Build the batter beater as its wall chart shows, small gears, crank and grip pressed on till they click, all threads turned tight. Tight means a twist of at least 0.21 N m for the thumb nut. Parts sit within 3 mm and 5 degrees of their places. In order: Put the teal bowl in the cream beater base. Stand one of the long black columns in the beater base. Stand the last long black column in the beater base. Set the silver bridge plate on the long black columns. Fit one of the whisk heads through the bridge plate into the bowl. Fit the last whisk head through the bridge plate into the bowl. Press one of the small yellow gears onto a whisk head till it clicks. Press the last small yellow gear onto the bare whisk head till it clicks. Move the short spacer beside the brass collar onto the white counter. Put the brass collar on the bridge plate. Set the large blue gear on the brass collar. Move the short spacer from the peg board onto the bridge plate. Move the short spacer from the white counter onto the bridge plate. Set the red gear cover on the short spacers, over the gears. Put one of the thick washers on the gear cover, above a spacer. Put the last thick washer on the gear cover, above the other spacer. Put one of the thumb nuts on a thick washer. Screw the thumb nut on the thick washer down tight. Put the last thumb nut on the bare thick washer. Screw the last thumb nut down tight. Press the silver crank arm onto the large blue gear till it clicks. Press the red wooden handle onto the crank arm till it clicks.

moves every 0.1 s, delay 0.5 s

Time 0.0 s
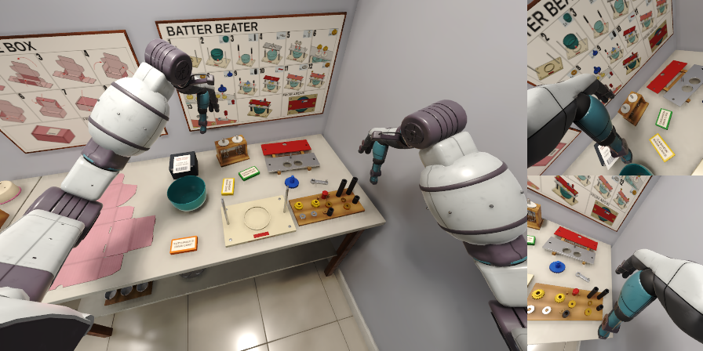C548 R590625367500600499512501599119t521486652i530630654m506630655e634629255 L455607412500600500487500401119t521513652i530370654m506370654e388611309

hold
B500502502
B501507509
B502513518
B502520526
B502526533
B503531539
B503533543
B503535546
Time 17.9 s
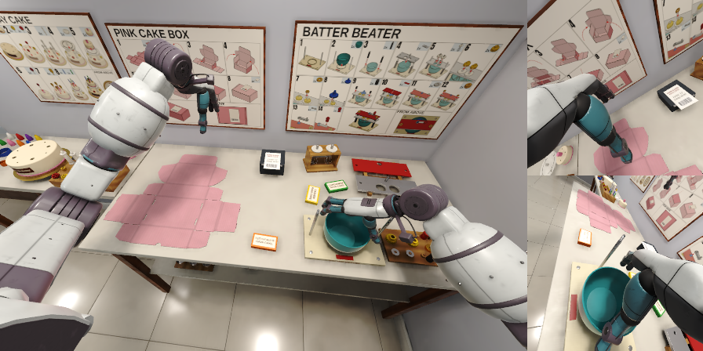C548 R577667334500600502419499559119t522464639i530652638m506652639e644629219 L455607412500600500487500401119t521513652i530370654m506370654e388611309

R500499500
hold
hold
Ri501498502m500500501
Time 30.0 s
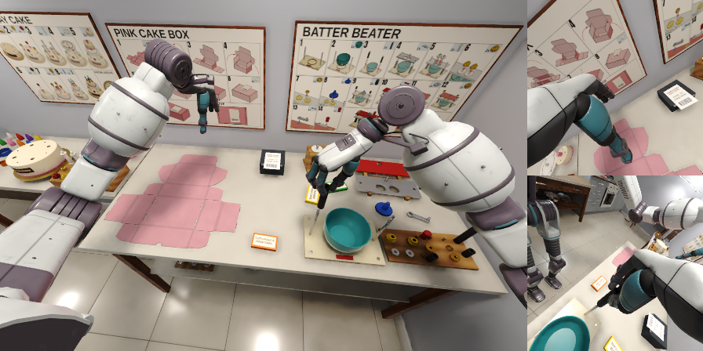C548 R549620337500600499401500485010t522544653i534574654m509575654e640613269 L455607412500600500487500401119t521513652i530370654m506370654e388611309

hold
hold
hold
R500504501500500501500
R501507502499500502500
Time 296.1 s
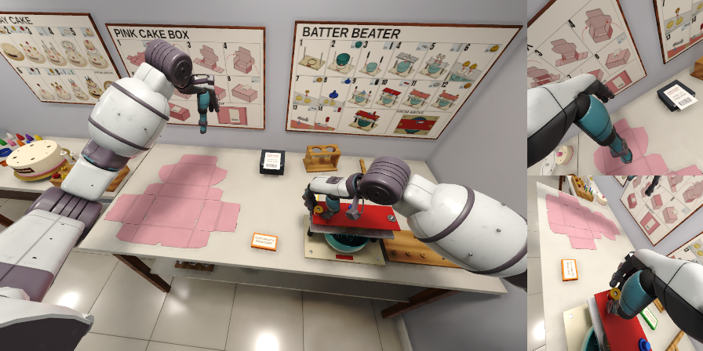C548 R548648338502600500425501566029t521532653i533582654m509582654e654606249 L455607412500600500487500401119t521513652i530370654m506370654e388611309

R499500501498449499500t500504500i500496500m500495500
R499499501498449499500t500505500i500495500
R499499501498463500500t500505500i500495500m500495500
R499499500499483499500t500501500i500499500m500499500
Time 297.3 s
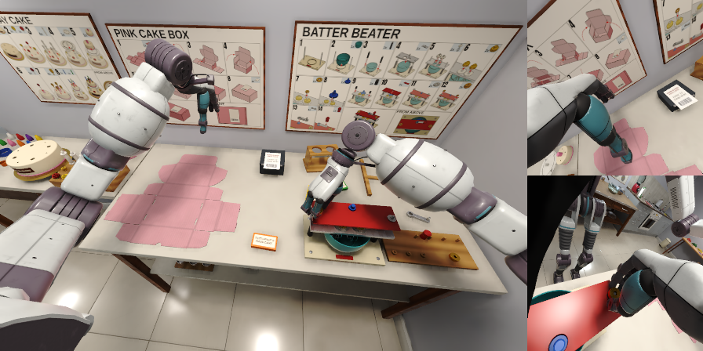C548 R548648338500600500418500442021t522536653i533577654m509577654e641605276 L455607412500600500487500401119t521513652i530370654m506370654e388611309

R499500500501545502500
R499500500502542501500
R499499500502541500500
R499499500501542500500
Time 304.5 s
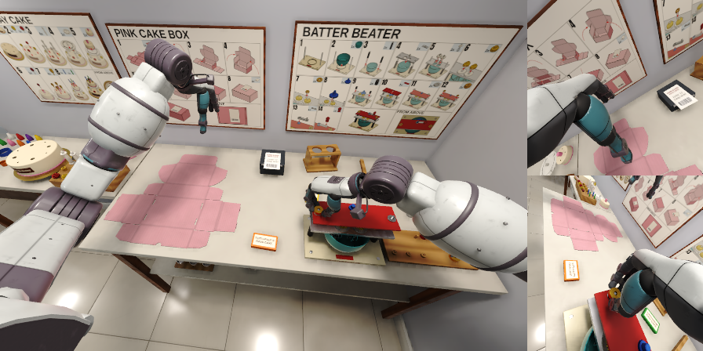C548 R548648337500600500438500579018t518538652i535576654m509576653e656604248 L455607412500600500487500401119t521513652i530370654m506370654e388611309

Rt511533487
R502499503501502500500
R502500503501508500500
R502500503500515499500
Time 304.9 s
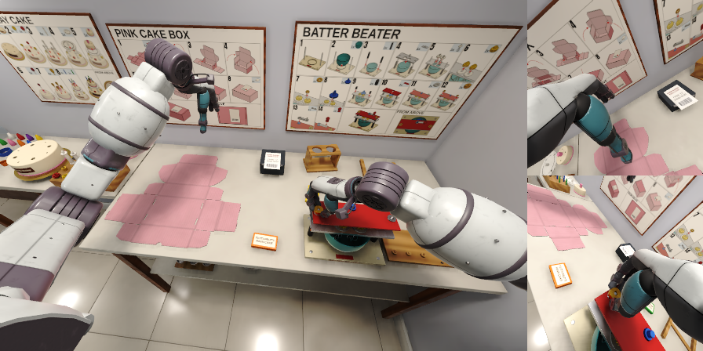C548 R548648338500600499454500589017t517539652i534576654m508576652e654607249 L455607412500600500487500401119t521513652i530370654m506370654e388611310

R502500503500520499500
R502500502500520499500t512533487i496482493
R503500502501514499500
hold
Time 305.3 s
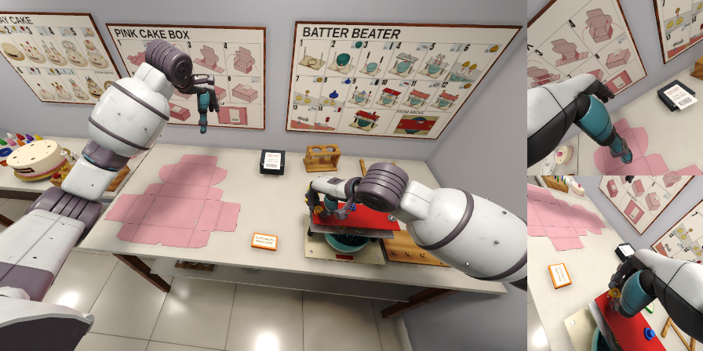C548 R548648338499600500457500590017t517539652i534576654m508576652e654608248 L455607412500600500487500401119t521513652i530370654m506370654e388611310

hold
R502500502t514533487m500488495
R501500502500502500500
R501500501500508500500
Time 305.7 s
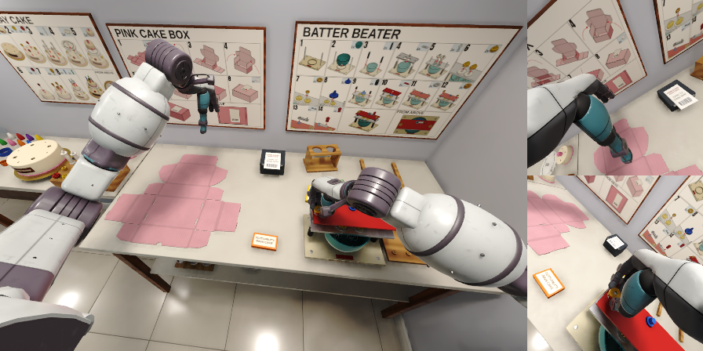C548 R548648337500600500480500598017t516539652i534576654m508577652e650613250 L455607412500600500487500401119t521513652i530370654m506370654e388611309

R501500501500516500500
R500500501500520500500
R499500501500520499500
R499500501500514499500t515532487m499493497
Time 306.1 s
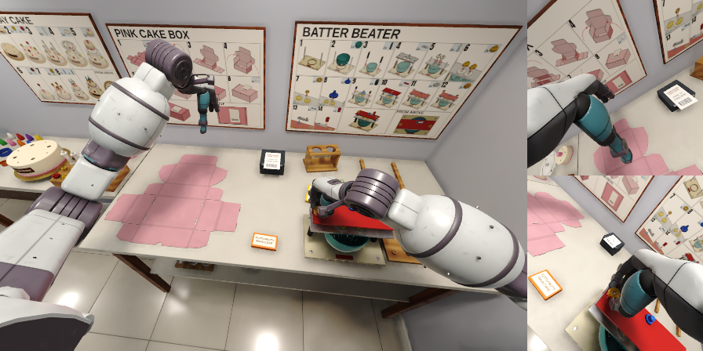C548 R548648338500600500481500598017t518538652i534577654m509576652e649614250 L455607412500600500487500401119t521513652i530370654m506370654e388611309

hold
Rt518531488m500494498
hold
Rt515524492i497485494m500495498
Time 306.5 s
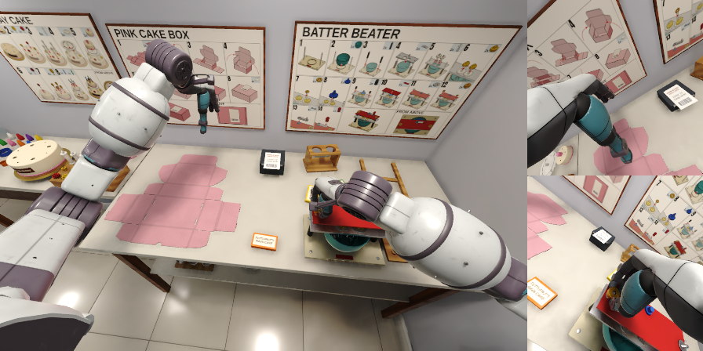C548 R549648338500600500505500600015t516539652i534577654m508573651e644620252 L455607412500600500487500401119t521513652i530370654m506370654e388611309

R498500501500500500500t506510498i499494498m500498499
R497500501500499500500t499500500i500501500m499500500e501497504
R497500501500498500500t500499500m500501500e502497504
R498500501500497500500e501498502
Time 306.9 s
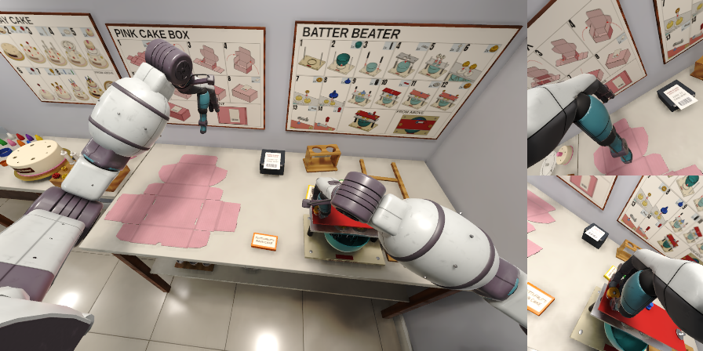C548 R549648338500600500509500600015t516539651i534577654m508573652e643621253 L455607412500600500487500401119t521513652i530370654m506370654e388611309

R498500501499496500500t502500500i500501500m500502500e501498500
R498499500500494500500t502499500i500503500m500503500e503495499
R498500500500480500500t504495500i500506500m500508501
R499501500499463500500t507495501m501510502
R500499500500455500500t508495501m501510502
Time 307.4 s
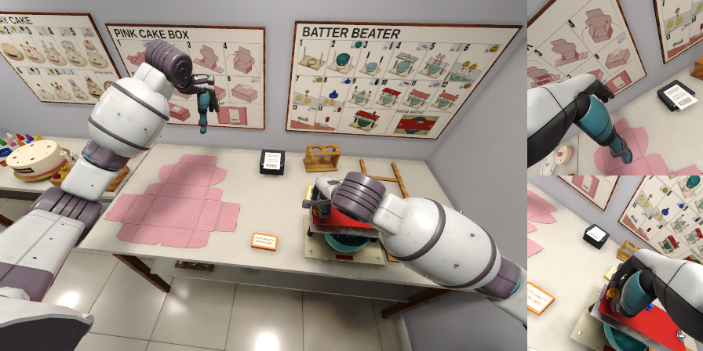C548 R548648337500600500507500600019t513537652i534578654m508574652e644620253 L454607412500600500487500401119t521513652i530370654m506370654e388611309

R501499500500454501500t505500501m501504502
R501500500499456501500t502505500i499496500m501496501
R501499501499458502500t500509500i499493500m500491500
R500498502499465502500t499510500i500491500m500489500
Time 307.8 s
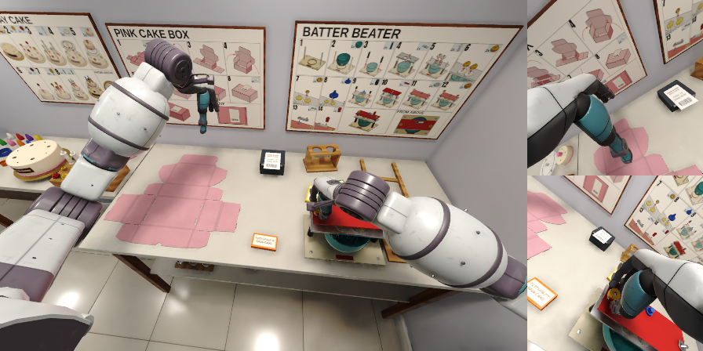C548 R548648337501600500485501599028t516533652i534583654m508580652e650613250 L455607411500600500487500401119t521513652i530370654m506370654e388611309

R500498502500481502500t500506499i500499500m500498499
R500499501t500518494i499496498m500496497
R500500501500499501500t501532487i498489495m499491494
Rt502535486i498486495m499487494
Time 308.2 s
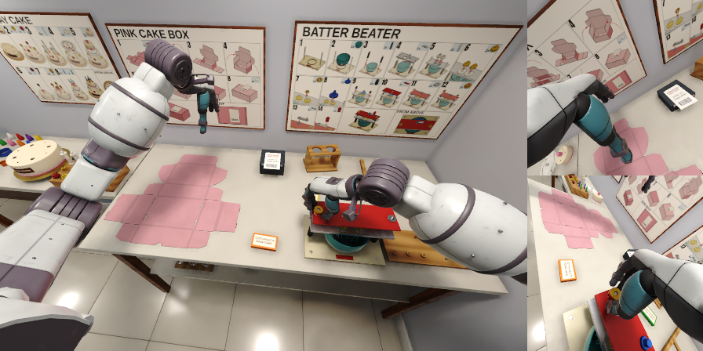C548 R548648337502600500428501570029t522534653i534582654m509583655e656601251 L455607412500600500487500401119t521513652i530370654m506370654e388611309

Rt502535486i498483494m499485494
R499498502500503500500
R499498502500510500500t501535486
R499499502500517500500i497485495
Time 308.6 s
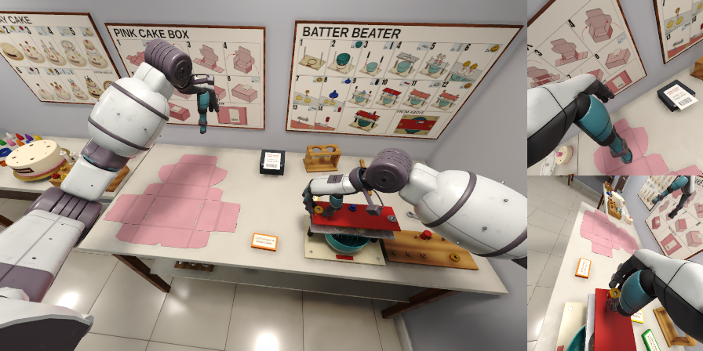C548 R548648337500600500414500550021t524537653i533579654m509578653e657599252 L455607412500600500487500401119t521513652i530370654m506370654e388611309

R500499503500519500500
R500499503500520500500
R501499504501520500500
R502499504501521500500
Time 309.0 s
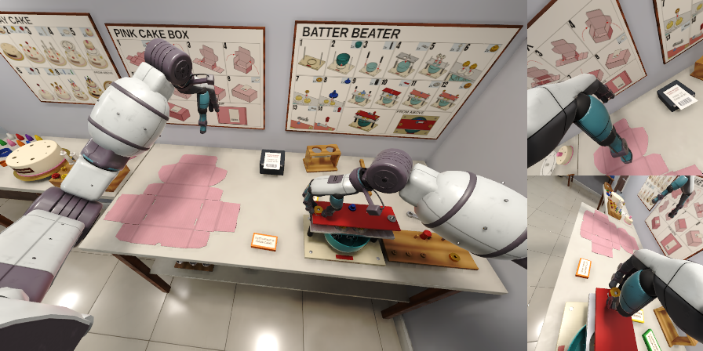C548 R548648337500600500415500553019t524538653i534577653m509577653e657600251 L455607412500600500487500401119t521513652i530370654m506370654e388611309

R503499504501521500500
R503499504501518499500t509535486i498489496m499483493
R502498504501510499500
hold
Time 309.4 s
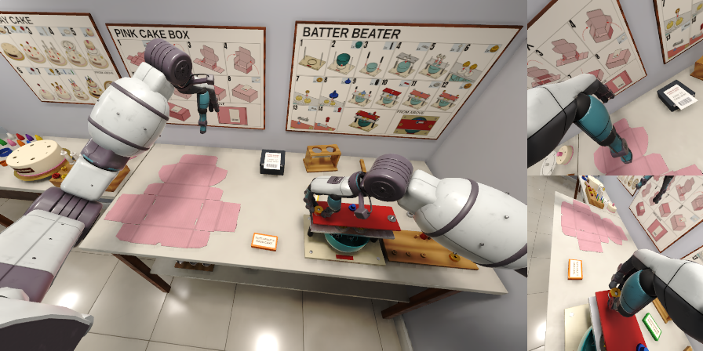C548 R548648337500600499432501574018t519538652i533575653m509579653e656603249 L455607412500600500487500401119t521513652i530370654m506370654e388611309

hold
R502499503500499500500t507521493i498493497m500491496
R501499503500496500500t501504499i500499499m500498499
Rt500499500i500501500m500501500
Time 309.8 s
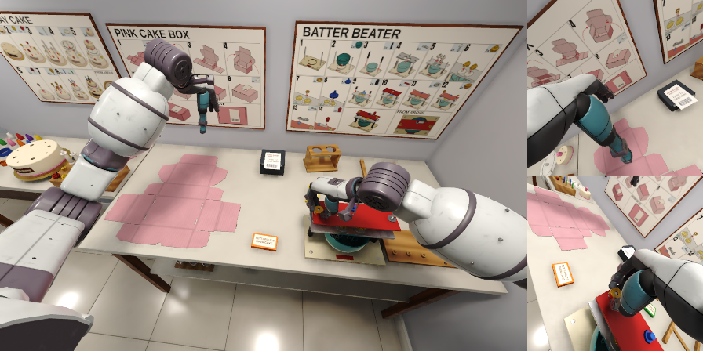C548 R548648337500600500453500588017t517539652i534575653m509578653e655607248 L455607412500600500487500401119t521513652i530370654m506370654e388611309

hold
Rt500501499m500501500
R500499501t500501499i500501500m500501500
Rt500498499i500504500m500504500
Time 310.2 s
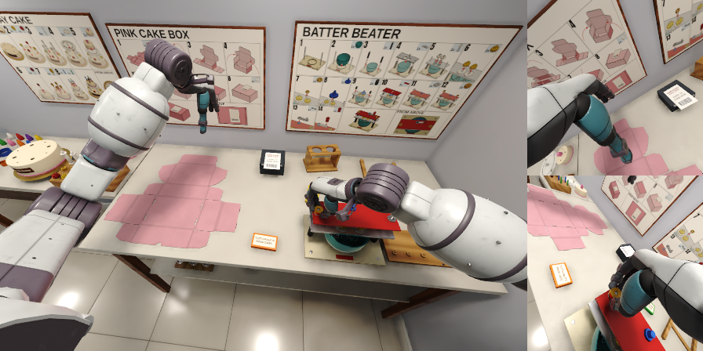C548 R548648337500600500451500587018t517538652i534575653m509578654e655606248 L455607412500600500487500401119t521513652i530370654m506370654e388611309

Rt502493500i500510500m500508500
Rt504492501i499511501m500506501
Rt504495501i499506501
Rt502499501i500501501
hold
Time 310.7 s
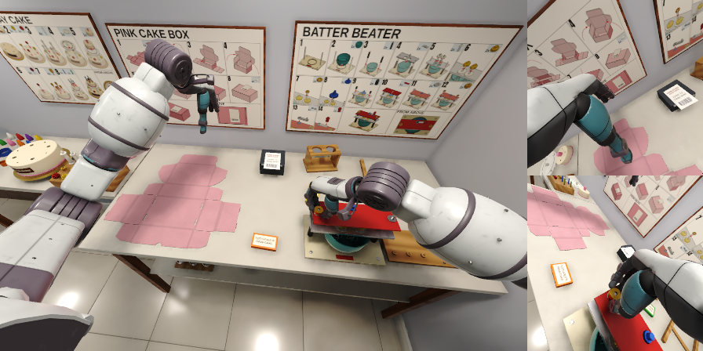C548 R548648337500600500450500587024t517535652i534578653m509580654e655606248 L455607412500600500487500401119t521513652i530370654m506370654e388611309

Ri500499500
hold
Rt501501500
hold
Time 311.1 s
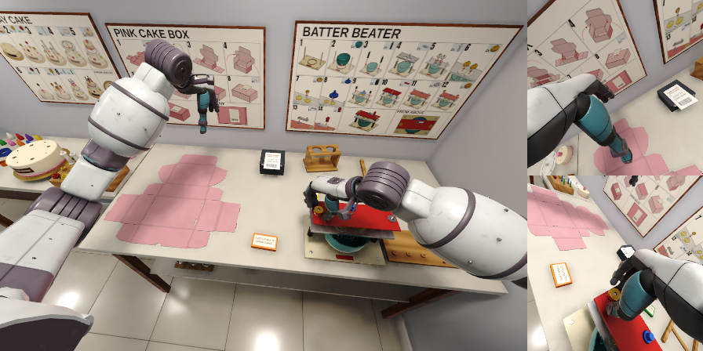C548 R548648337500600500450500587037t521529653i534586654m509586654e655606248 L455607412500600500487500401119t521513652i530370654m506370654e388611309

R500498500
R500491500e502493504
R501482500500499500500i500501500m500501500
R502473500500498500500
R506470499500497500500
R514472498500494499500
R523478495499489500500
R531486494499485500500
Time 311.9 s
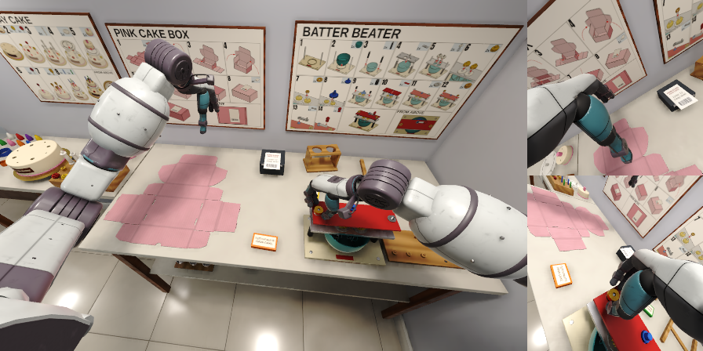C548 R548644337500600500450500587037t521529653i534587654m509587654e655604250 L455607412500600500487500401119t521513652i530370654m506370654e388611309

R537494493499483500500
R539500493499482500500
R539502493500481501500
R539503494500481501500
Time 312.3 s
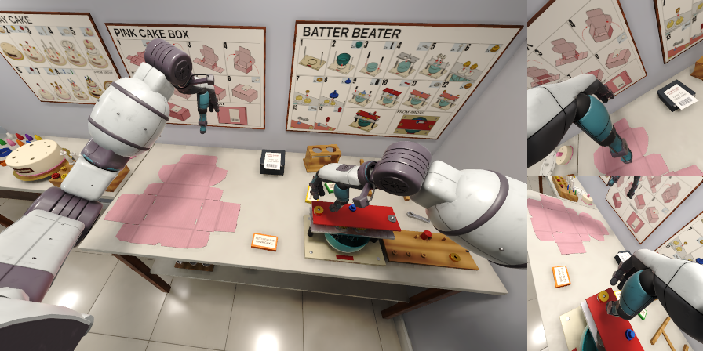C548 R554633336501600500442500581038t522529653i534587654m509587655e660595248 L455607412500600500487500401119t521513652i530370654m506370654e388611309

R540504494499481500500
R539504493499481500500
R539503493499482500500
R540503493499482500500
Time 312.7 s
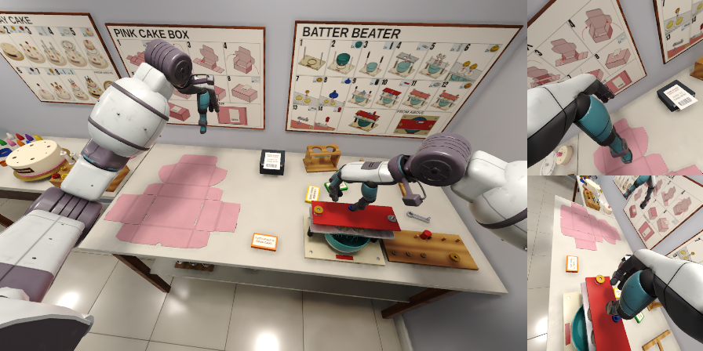C548 R569631333501600500423500563038t522529653i534587654m509587655e667583236 L455607412500600500487500401119t521513652i530370654m506370654e388611309

R540504493499481500500
R539504493499481499500
R539504493499481499500
R539504493499481499500
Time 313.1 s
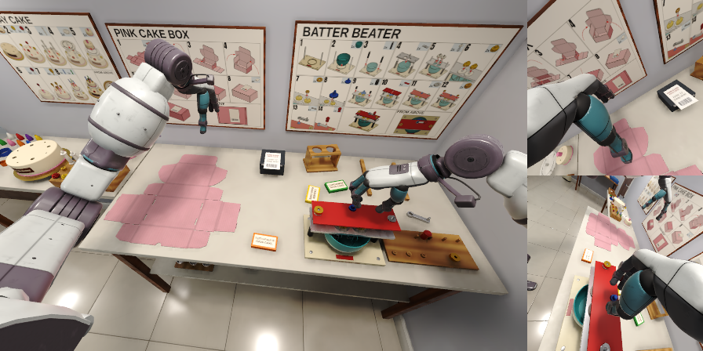C548 R585632330500600501408500540038t522529653i534587654m509587655e671576228 L455607412500600500487500401119t521513652i530370654m506370654e388611309

R540504493499481499500
R539504493499481499500
R539504493499481499500e499500506
R539504493498481499500e499499506
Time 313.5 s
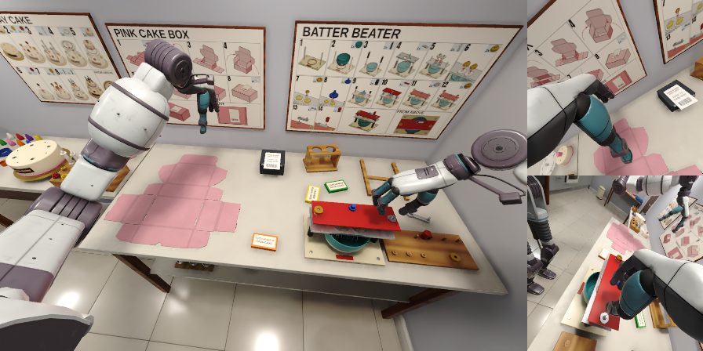C548 R601634327500600501401500514038t522529653i534587654m509587655e672574225 L455607412500600500487500401119t521513652i530370654m506370654e388611309

R539503493498481499500
R539504492499481498500
R539505492499481498500
R539504493499481498500
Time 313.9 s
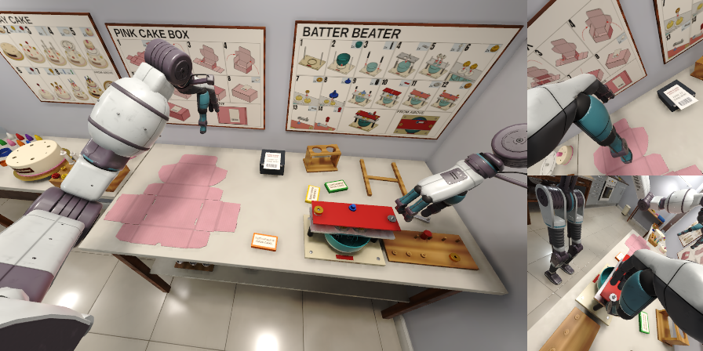C548 R618635324499600501401499486038t522529653i534587654m509587655e672573225 L455607412500600500487500401119t521513652i530370654m506370654e388611309

R539504493499481499500
R539504492499481498500
R539504492499481498500
R539505493499481498500
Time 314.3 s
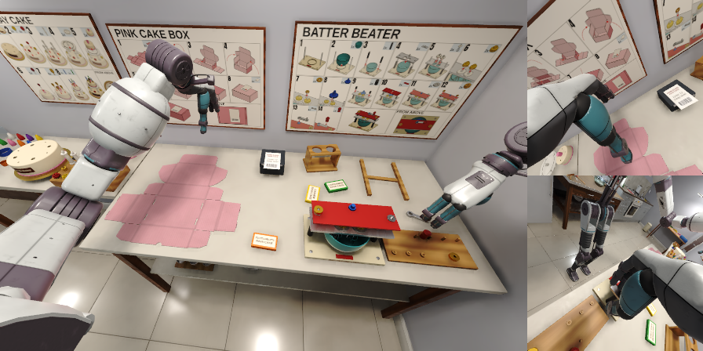C548 R634636321499600501408500460038t522529653i534587654m509587655e671574227 L455608412500600500487500401119t521513652i530370654m506370654e388611309

R539508493499482498500
R537515493499482498500
R534522493499483498500
R527530495499487498500
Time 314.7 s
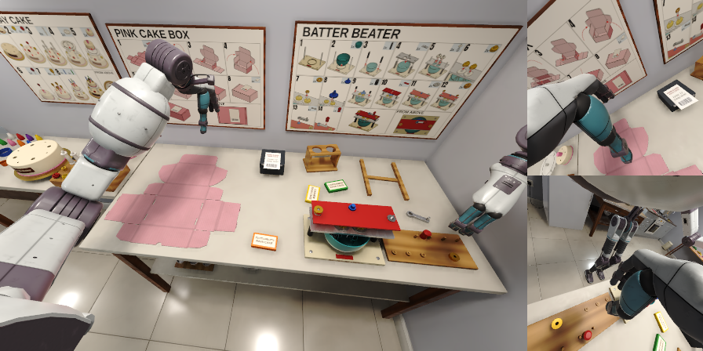C548 R651637318499600501423500436038t522529653i534587654m509587655e671575229 L455607412500600500487500401119t521513652i530370654m506370654e388611309

R520536496499491498500
R510540498499495499500e497510506
R504541499
R502542500500499498500
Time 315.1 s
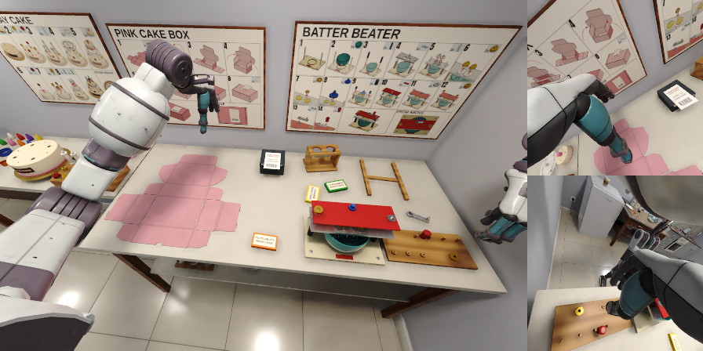C548 R666643315499600501442500419038t522529653i534587654m509587655e670576232 L455607412500600500487500401119t521513652i530370654m506370654e388611309

R501541500
R500538500
R500533500
R500525500
